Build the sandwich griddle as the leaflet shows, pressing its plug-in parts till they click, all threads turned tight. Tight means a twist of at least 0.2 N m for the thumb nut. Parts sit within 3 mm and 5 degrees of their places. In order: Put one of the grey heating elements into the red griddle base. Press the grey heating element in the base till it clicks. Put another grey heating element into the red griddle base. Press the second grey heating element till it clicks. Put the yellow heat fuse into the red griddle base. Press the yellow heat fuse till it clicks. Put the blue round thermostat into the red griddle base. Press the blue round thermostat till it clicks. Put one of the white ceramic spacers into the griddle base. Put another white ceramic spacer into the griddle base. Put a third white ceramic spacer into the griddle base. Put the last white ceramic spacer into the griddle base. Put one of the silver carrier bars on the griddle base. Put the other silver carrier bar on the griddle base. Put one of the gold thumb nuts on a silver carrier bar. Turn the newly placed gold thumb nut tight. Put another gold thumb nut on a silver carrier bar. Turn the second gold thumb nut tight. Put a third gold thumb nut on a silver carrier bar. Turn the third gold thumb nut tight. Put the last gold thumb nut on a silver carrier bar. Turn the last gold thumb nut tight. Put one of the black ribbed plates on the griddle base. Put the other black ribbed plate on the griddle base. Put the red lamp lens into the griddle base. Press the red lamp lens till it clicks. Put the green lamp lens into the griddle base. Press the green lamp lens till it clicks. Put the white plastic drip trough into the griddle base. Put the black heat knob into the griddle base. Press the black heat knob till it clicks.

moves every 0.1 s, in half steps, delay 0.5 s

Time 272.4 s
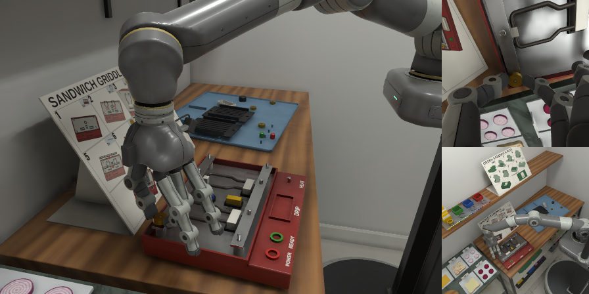C525 R477590375500600500583500444022t500476676i530600675m500522677r470599675e557495427

Ri500507495r500515489
R499498502i500505496r500512491
R499488502i500506495r500508493
R500476500i500505496m500501500
R501460504i500505496r500501499
R505448514500502500500i500505496r500503497
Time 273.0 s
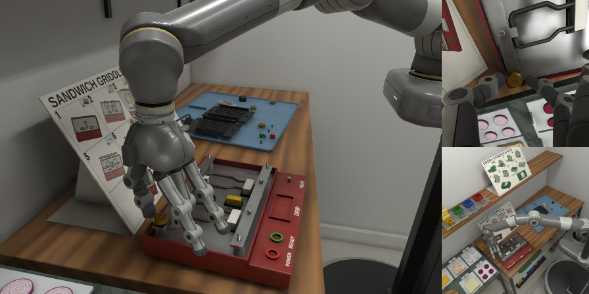C525 R477590375500600500583500444034t500470676i530613667m500527678r470614666e557495427

R513458537500508500500i500505496r500503497
R521478559500516500500i500505495r500505496
R531490585500526500500i500505496r500503497
R539496603500532500500i500505496
R542498617501534498500r500505496
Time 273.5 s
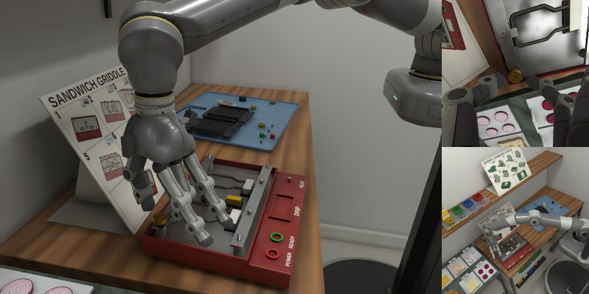C525 R477584375500600500583500444035t500470676i530618663m500528678r470620661e558490428

R543500619499536498500i500503497r500505496
R543500617501536498500i500501499e535436549
R544498615501536498500e534446542
R544500615501536498500e532452544
R541500618501536498500
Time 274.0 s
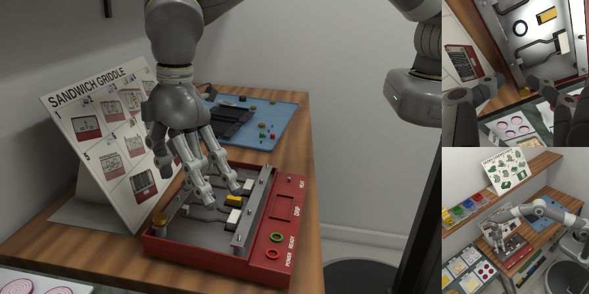C525 R486579400499600500566500425035t500470676i530624658m500528678r470620661e564467443

R542500617501534498500
R542500617501534498500
R542500615501536498500
R543500617501536498500
R542500617502536499500
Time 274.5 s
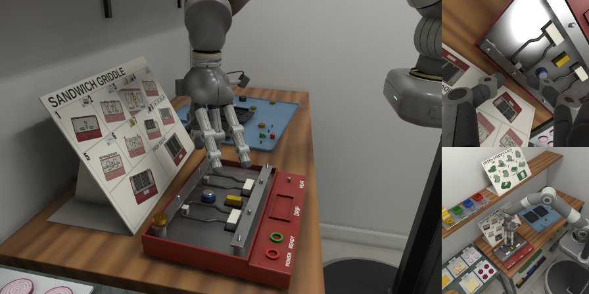C525 R496579429499600499539499408035t500470676i530625657m500528678r470624657e574451456

R542498617502536499500
R542500615501536498500e523484531
R542500615500534500500e521488530
R544500615501534498500
R542498617501536498500
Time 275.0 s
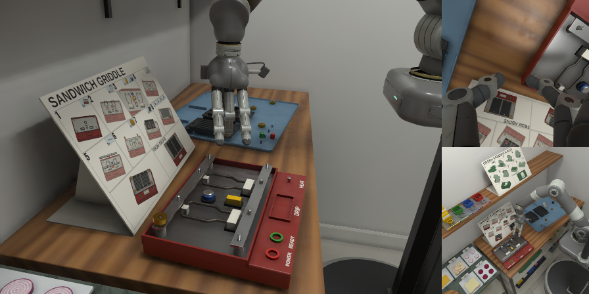C525 R508579461500600499506499400035t500470676i530625657m500528678r470624657e582443468

R541500618502536501500
R542500617502536501500
R542500615501536498500
R542500617501536498500
R542500617500536500500
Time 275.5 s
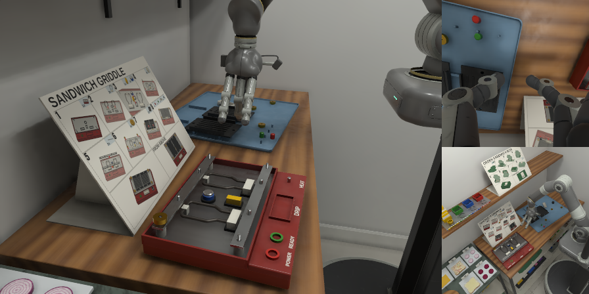C525 R520579493500600499472499404035t500470676i530625657m500528678r470624657e588440478

R543500617502536501500e499510537
R544500615502534499500e495512536
R540500614501534498500e495516542
R542500617500536500500e496520547
R543500617502536501500
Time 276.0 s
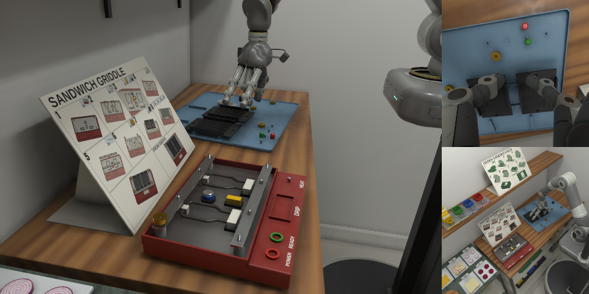C525 R531579526500600499441499419035t500470676i530625657m500528678r470624657e590440490

R542500615502536501500
R540500614500536500500
R541510612500532500500
R538520605502530501500
R532536583502522501500
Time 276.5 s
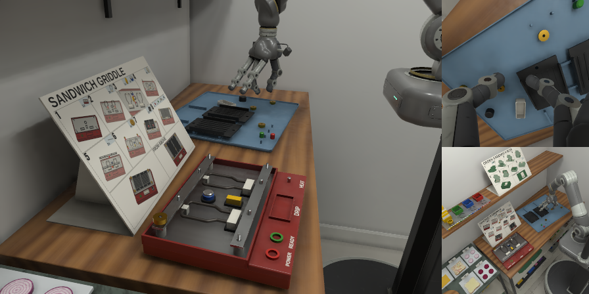C525 R544579561500600500415500447035t500470676i530625657m500528678r470624657e589445502

R523550560502512501500
R513550537502506501500
R505536520
R502518507
hold
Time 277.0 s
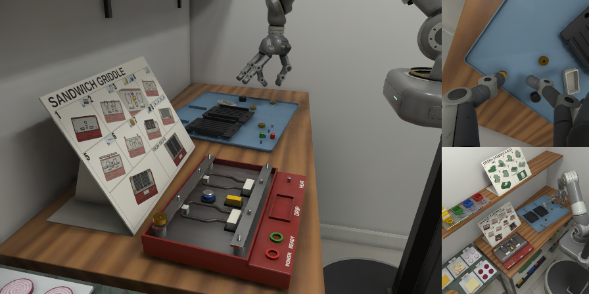C525 R554582588500600499404500473035t500470676i530625657m500528678r470624657e587455518

hold
hold
hold
R500512500
R501526498
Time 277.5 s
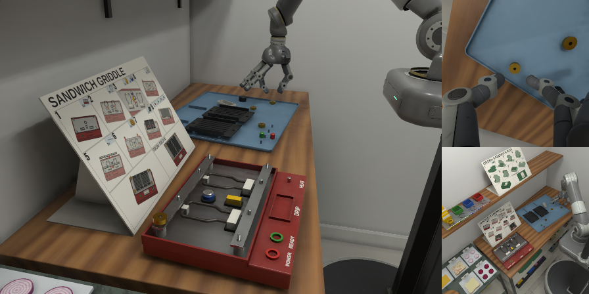C525 R556592596500600500403500477035t500470676i530625657m500528678r470624657e586461524

R501538498
R501542498e483524510
R500538500e485522509
R498528499
R501514498
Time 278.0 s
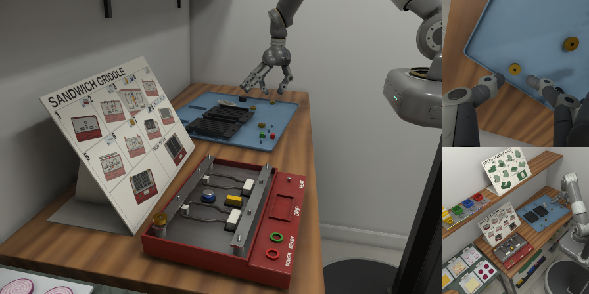C525 R556594595500600500403500476035t500470676i530625657m500528678r470624657e585462525

hold
R500502500
Rt500503501m500497501
Rt500504500m500496500
Rt500504500m500496500
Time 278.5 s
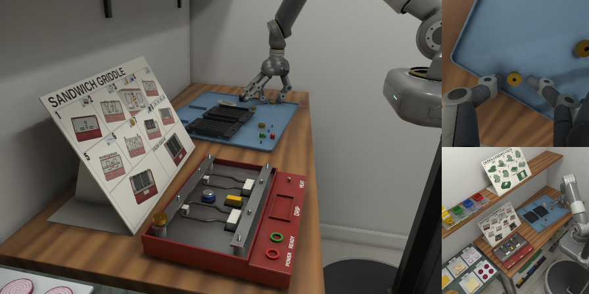C525 R556603595500600500403500476035t500470675i530625657m500528678r470624657e583467527

Rt500505500m500495500
Rt500505500m500495500
Rt500505500m500495500
Rt500505500m500495500
Rt500501499m500498499
Rt500504498i500496503m500493497r500498501
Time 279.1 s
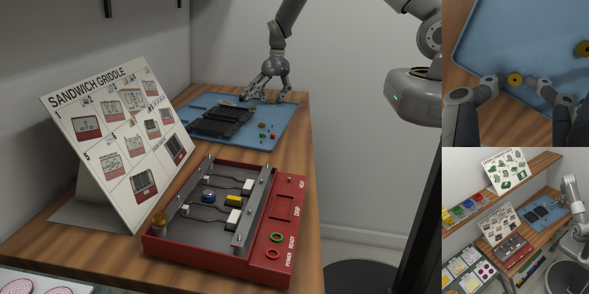C525 R557603595500600500403500476028t500473676i530625657m500524678r470624657e583467527

Rt500508497i500493506m500488495r500494505
Rt500510497i500493506m500487495r500493506
Ri500492506r500492506
Ri500492506r500492506
Ri500492506r500492506
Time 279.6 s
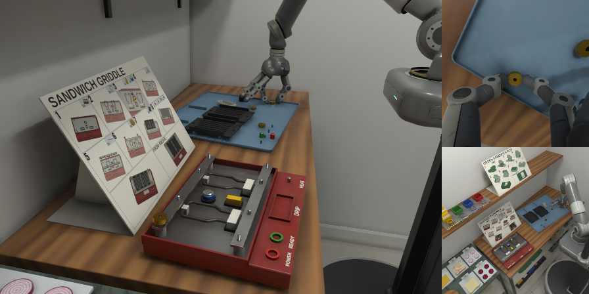C525 R557603595500600500403500476022t500475676i530625657m500521678r470624657e583467527

Ri500492505r500492505
R498500499i500492505r500492505
R498490499i500492505r500492505
R499474498i500492505r500492505
R496452491500496500500
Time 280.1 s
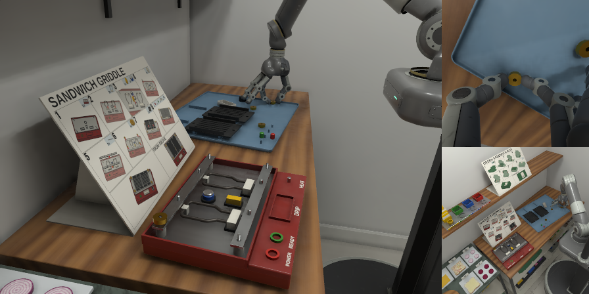C525 R557603595500600500403500476019t500477675i530612667m500519677r470612667e583467527

R492436477500494500500
R483424456500488500500
R476420436498480499500
R467436415499466498500
R461460399501454498500
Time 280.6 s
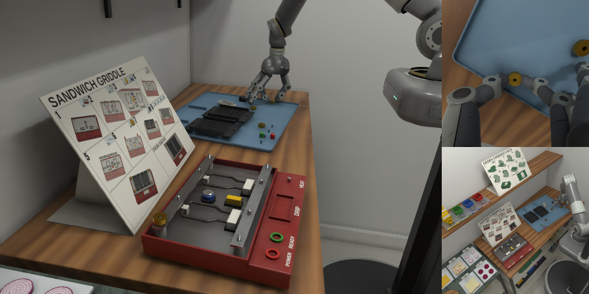C525 R556597594500600500403500475019t500477675i530600675m500519677r470600674e584463525

R457480389498444499500
R457494387498438499500
R457500387498436499500e502478453
R456500385500438500500
R454500384500438500500
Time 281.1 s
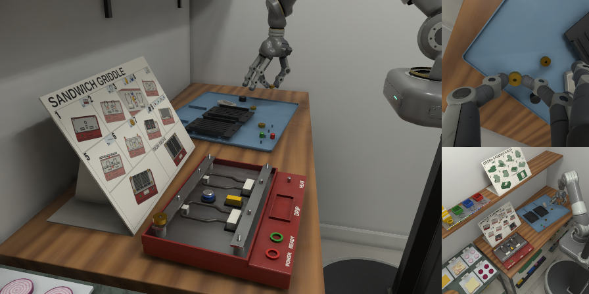C525 R550581578500600500410500456019t500477675i530599675m500519677r470599675e589448510

R456500387498438499500
R457500389498438499500
R456500387498438499500
R456500385500438500500
R456500387500438500500
